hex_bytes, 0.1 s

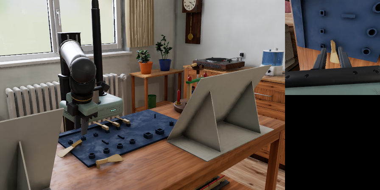R -215 349 850, -16 95 27, 71 30 -63, 28. Base. Camera 431, 0 26 96, 100 1 0

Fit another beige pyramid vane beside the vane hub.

7DF80A84B800800800BEE800800800
